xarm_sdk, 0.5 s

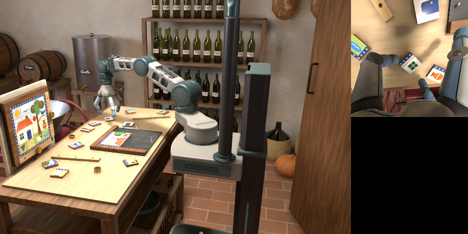R 663 -305 889, 0 0 -100, 78 63 0, 78, tips 0 -49 158, 124 0 138, 0 48 158, -124 0 138. Base. Camera -165 1301 1510, 24 -90 -35, -97 -26 0
arm.set_servo_cartesian([662.7, -304.9, 889.5, 180.0, -0.3, 129.1])
arm.set_gripper_position(411)
arm.move_thumb(0.0, -48.6, 157.9)
arm.move_index(124.1, 0.0, 137.8)
arm.move_middle(0.0, 48.0, 157.8)
arm.move_ring(-124.3, 0.0, 137.6)
base.move(0.0, 0.0, 0.0)

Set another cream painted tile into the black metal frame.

arm.set_servo_cartesian([664.0, -304.1, 862.8, 180.0, 0.1, 128.9])
arm.set_gripper_position(339)
arm.move_thumb(0.0, -41.2, 157.9)
arm.move_index(124.0, 0.0, 137.9)
arm.move_middle(0.0, 40.9, 157.8)
arm.move_ring(-124.2, 0.0, 137.7)
base.move(0.1, 0.0, 0.0)
